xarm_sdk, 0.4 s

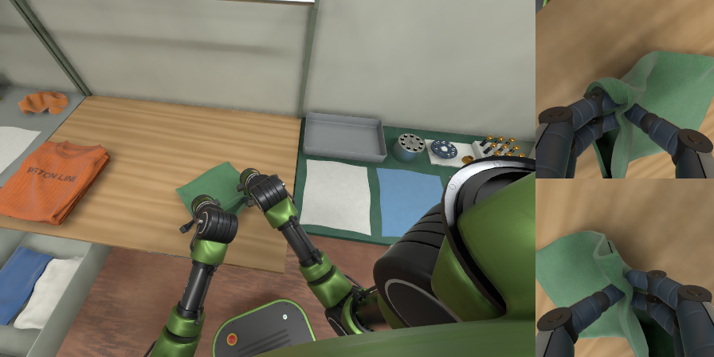R 506 -99 891, 26 11 -96, -96 -8 -27, 0, tips 0 -8 143, 12 10 144, -12 8 144. L 468 36 890, 28 1 -96, 91 33 27, 0, tips 0 8 143, 12 -9 145, -12 -9 144. Base. Head -20 56. Camera 99 -25 1602, 52 -19 -83, -34 -94 0
right.set_servo_cartesian([505.8, -98.9, 891.4, -164.4, 4.8, -83.8])
right.set_gripper_position(0)
right.move_thumb(0.0, -7.9, 142.5)
right.move_index(11.5, 9.9, 144.4)
right.move_middle(-11.5, 8.3, 144.5)
left.set_servo_cartesian([467.8, 35.7, 890.5, 164.3, 4.9, 108.4])
left.set_gripper_position(2)
left.move_thumb(0.0, 8.3, 142.5)
left.move_index(11.5, -9.5, 144.6)
left.move_middle(-11.5, -8.6, 144.4)
base.move(0.0, 0.0, 0.0)
head.move(-20.0, 56.0)

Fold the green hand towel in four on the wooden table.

right.set_servo_cartesian([514.5, -95.3, 909.4, -164.8, 5.0, -83.9])
right.set_gripper_position(2)
right.move_thumb(0.0, 3.8, 136.8)
right.move_index(11.5, 0.3, 140.6)
right.move_middle(-11.5, -1.1, 140.3)
left.set_servo_cartesian([476.6, 38.1, 909.1, 165.1, 4.9, 108.5])
left.set_gripper_position(0)
left.move_thumb(0.0, -4.1, 136.6)
left.move_index(11.5, 0.0, 141.1)
left.move_middle(-11.5, 1.0, 140.5)
base.move(0.1, 0.1, 0.0)
head.move(-19.9, 56.0)
